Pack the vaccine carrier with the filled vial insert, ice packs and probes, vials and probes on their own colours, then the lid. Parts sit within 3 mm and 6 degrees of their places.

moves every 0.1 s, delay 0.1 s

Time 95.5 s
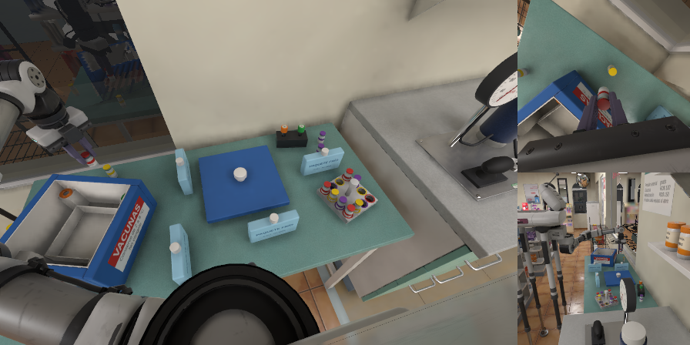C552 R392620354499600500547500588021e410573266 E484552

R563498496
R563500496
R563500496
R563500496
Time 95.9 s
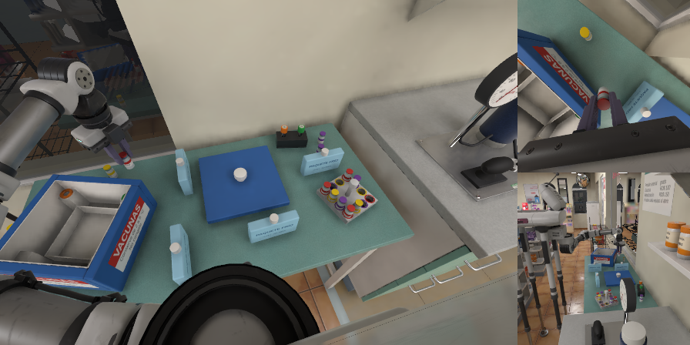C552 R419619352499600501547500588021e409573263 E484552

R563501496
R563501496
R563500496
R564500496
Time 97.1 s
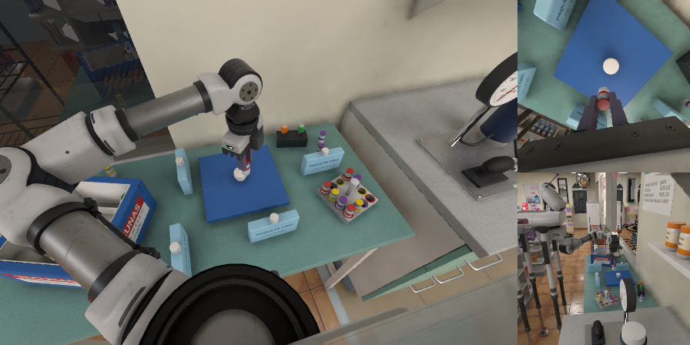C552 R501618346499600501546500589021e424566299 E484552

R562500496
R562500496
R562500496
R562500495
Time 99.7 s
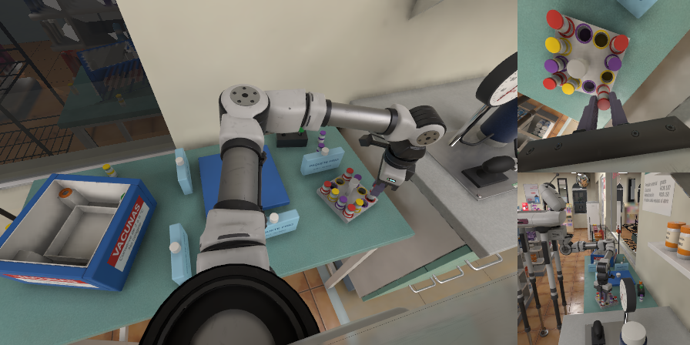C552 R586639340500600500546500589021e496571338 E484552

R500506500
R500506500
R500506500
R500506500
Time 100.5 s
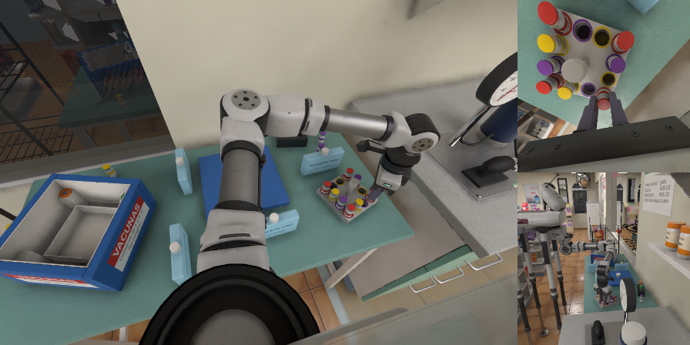C552 R586644339500600500546500589021e496574338 E484552

hold
hold
hold
hold
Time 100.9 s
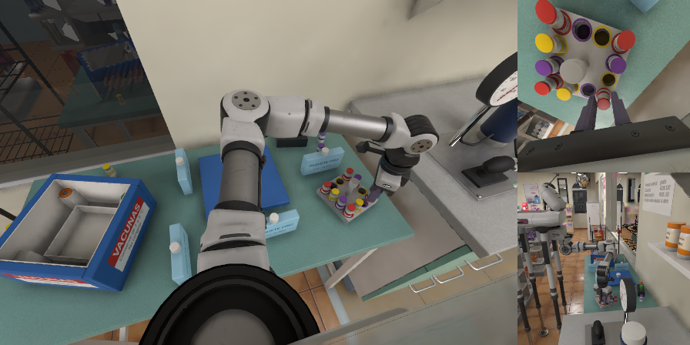C552 R586644339500600500546500589031e496574338 E484552

hold
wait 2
R500493500
R500484500
R500471500
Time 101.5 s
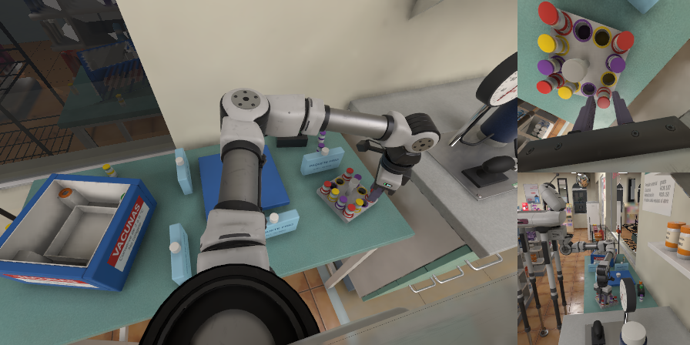C552 R586641339500600500546500589031e496572338 E484552

R499462501
R495465508500502500500
R490474516500504500500
R482486529500506500500
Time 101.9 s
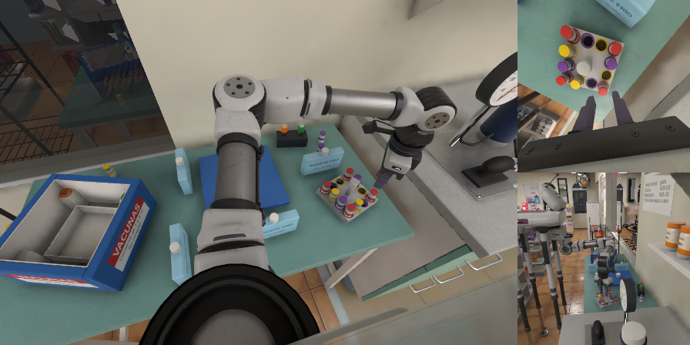C552 R583627343500600500549500587031e493565337 E484552

R475496540500509500513
R470500548500511500500
R468500552500512500500
R467500553500513500500
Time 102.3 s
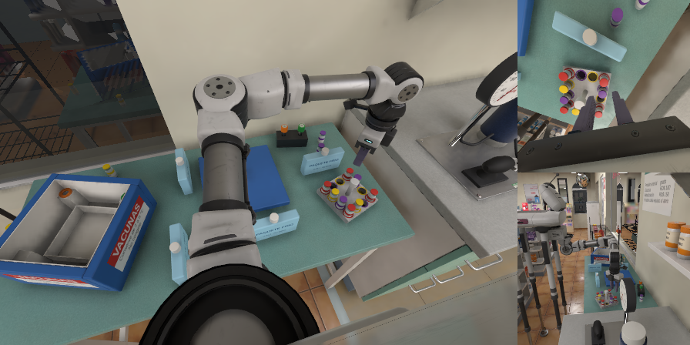C552 R571625363500600500562500579039e484566337 E484552

R468501552500513500500
R471501547500511500500
R476502539500509500500
R484508526501507500500
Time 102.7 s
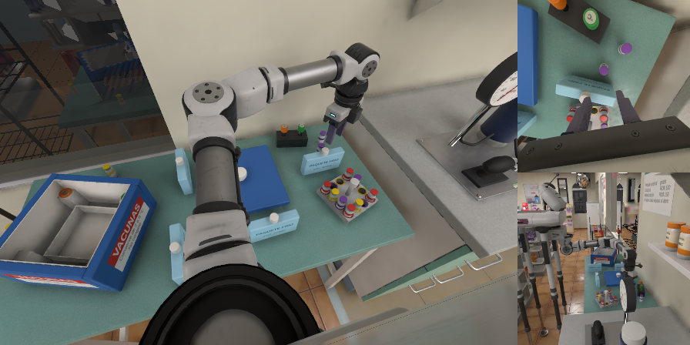C552 R559626383500600499574500567044e481569336 E484552

R491516515501504500500
R496521507
R499522503
R500516500
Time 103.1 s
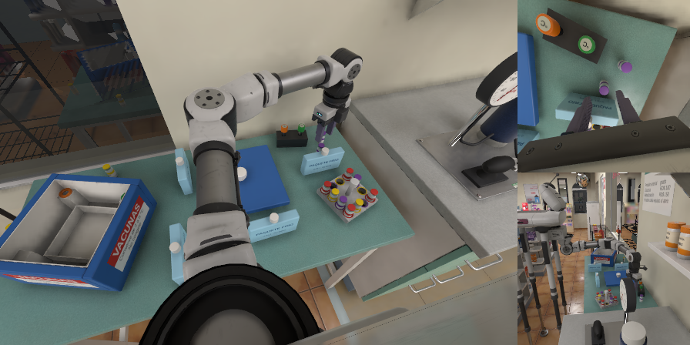C552 R556634387500600500576500565044e481573337 E484552

R500508500
hold
R501501500
hold
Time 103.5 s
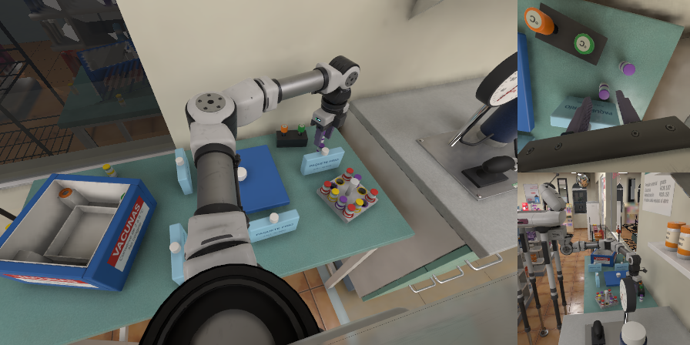C552 R556636388500600500576500565044e481574337 E484552

hold
R500504499
R501509499
R501515499
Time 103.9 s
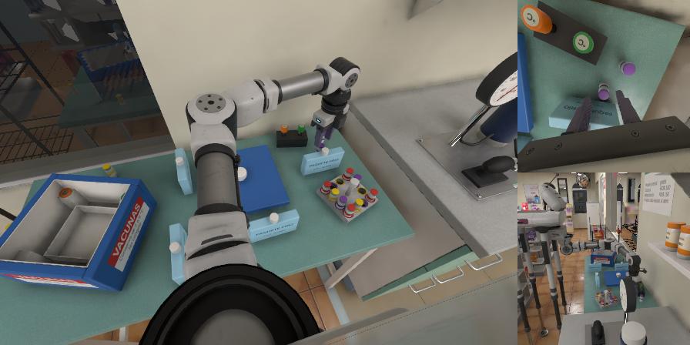C552 R556638387500600500576500565044e481575337 E484552

R501518500
R500515500
R500509500500500500469
R500505500
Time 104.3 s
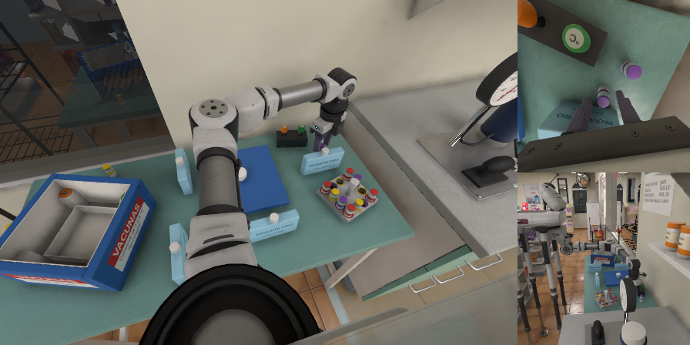C552 R556644387500600500576500565044e481578337 E484552

hold
R500501500
hold
hold
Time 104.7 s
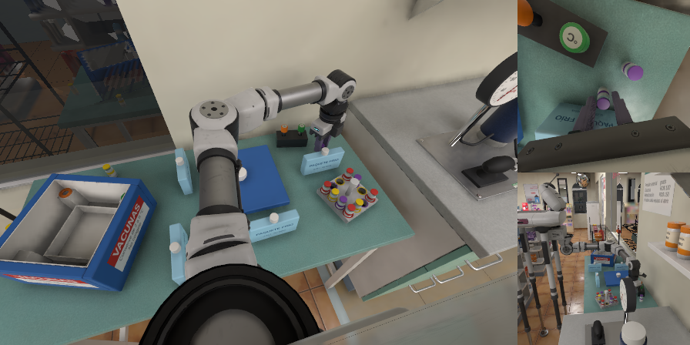C552 R556645387500600500576500565021e481578337 E484552

hold
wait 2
R500493500
R500484500
R500470500
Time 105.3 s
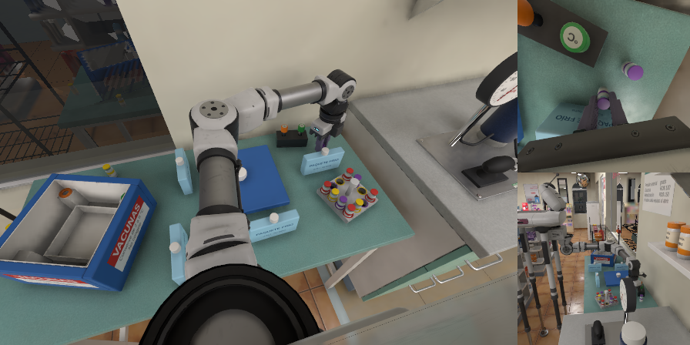C552 R556643387500600500576500565020e481577337 E484552

R500459500
R500454499
R500455500
R500466500
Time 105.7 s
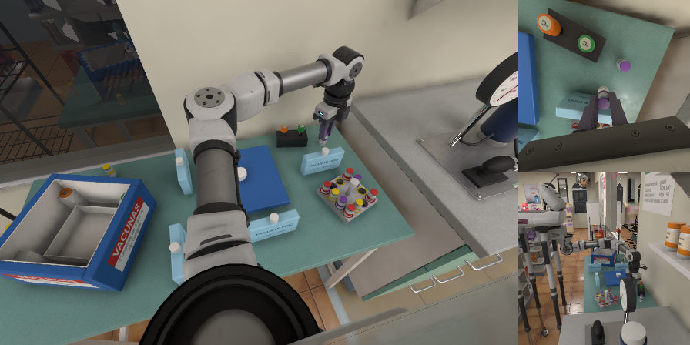C552 R556625387500600500576500565020e481567336 E484552

R501478498
R503489493500496500500
R506496485500490500500
R512500472500482500500e496498499
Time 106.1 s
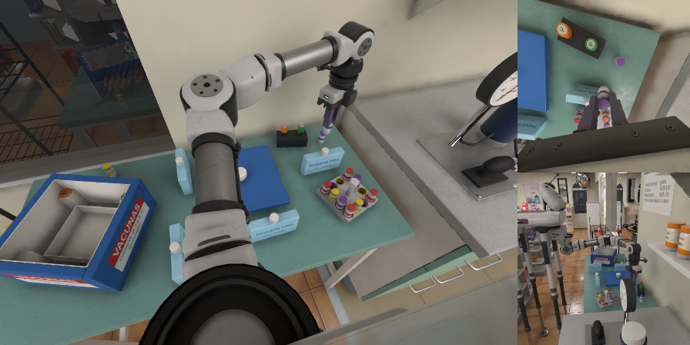C552 R557617385500600500573500568020e481564336 E484552

R518500460500474500500e497497499
R522500451499468500500e500495499
R524500446499464500500
R525500444499463500500
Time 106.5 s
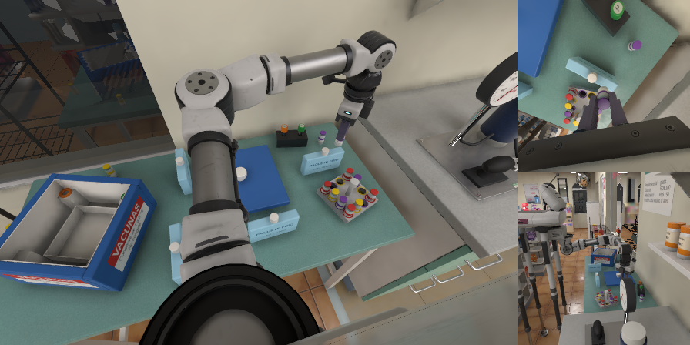C552 R565617367500600500540500592020e481561335 E484552

R525500444499463500500
R523501448499466500500
R521503454500470500500
R515511467500477500500
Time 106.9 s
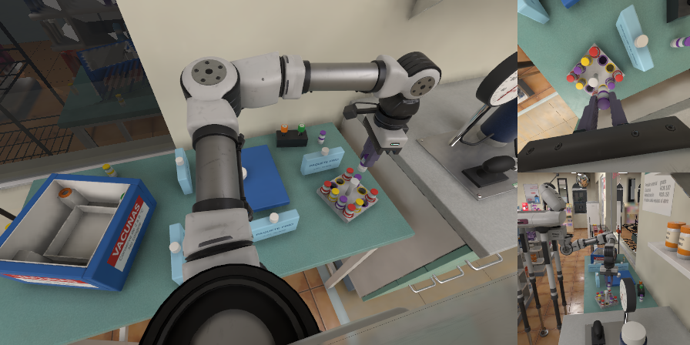C552 R576617343500600500488500599020e486556335 E484552

R509521479499485500500
R505532490499493500500
R502538497
R500534500
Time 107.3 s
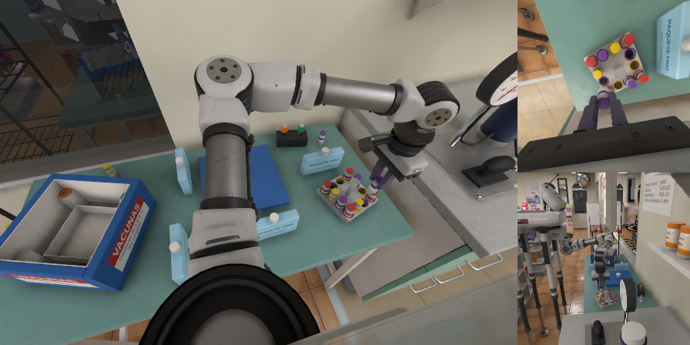C552 R579628335500600500470500595020e490560336 E484552

R500526500
R500516500
R500508500
hold
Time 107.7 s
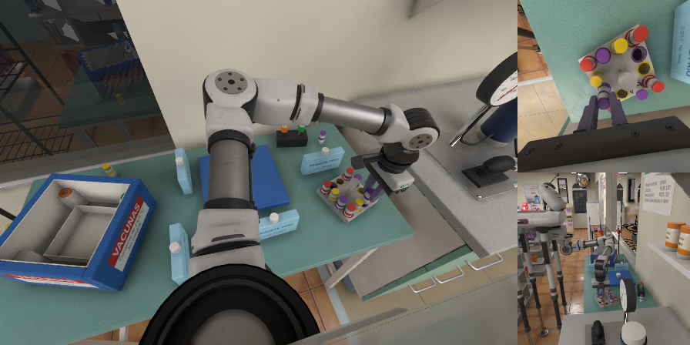C552 R579638335500600500470500595020e490564337 E484552

hold
hold
R500500501
R500502501
R500504501
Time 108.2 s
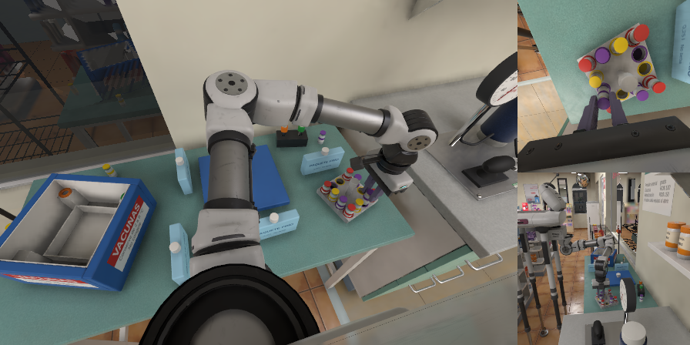C552 R579638335500600500470500595020e490564337 E484552

R500505500
R500505500
R500505500
R500506500
